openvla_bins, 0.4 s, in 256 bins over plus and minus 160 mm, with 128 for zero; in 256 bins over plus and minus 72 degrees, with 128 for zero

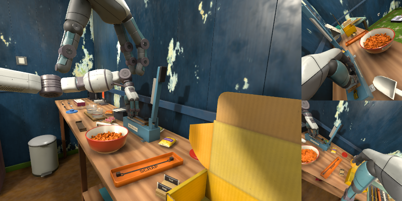R -91 -70 297, -2 98 18, 81 -9 58, 119, tips 21 -14 152, 30 130 154, 6 130 155. L -116 82 907, -1 99 17, -57 -15 81, 12, tips 27 -42 153, 34 -78 155, 8 -71 153. Base. Camera 345, 2 -98 -18

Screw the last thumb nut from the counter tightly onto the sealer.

128 128 128 128 128 128 255 128 128 128 128 128 128 128 128 128 128 128 128 127 169 135 0 128 119 123 127 132 126 128 130 126 128 128 128
